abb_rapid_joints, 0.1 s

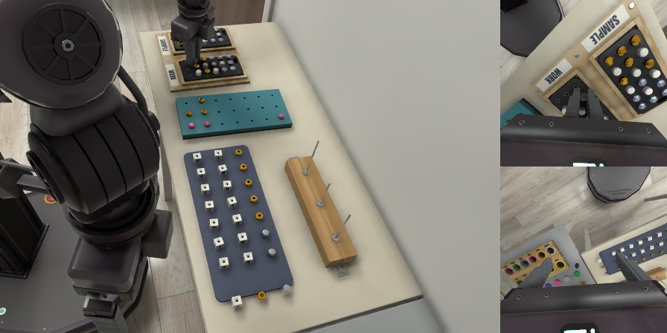R joints -20 126 25 119 -73 29 138, 405 -325 258, 0 0 -100, 0 100 0, 110. L joints 94 70 -118 118 -67 -10 112, 368 304 34, 0 0 -100, 40 92 0, 11. Torso joints 730. Base. Camera 496 -490 693, 4 60 -80, 99 8 12
T_ROB_R: MoveAbsJ [-19.7,125.8,24.9,119.3,-72.9,29.2,137.8], vmax, fine, tool0;
T_ROB_R: g_MoveTo 110.0;
T_ROB_L: MoveAbsJ [94.0,69.9,-118.4,117.9,-67.2,-10.2,112.1], vmax, fine, tool0;
T_ROB_L: g_MoveTo 11.4;
Set_torso [730.3];
Set_base [0.0,0.0,0.0];

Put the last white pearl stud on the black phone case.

T_ROB_L: MoveAbsJ [93.8,69.8,-118.5,117.7,-66.9,-10.2,112.0], vmax, fine, tool0;
T_ROB_L: g_MoveTo 21.4;
Set_base [0.0,-0.2,0.0];
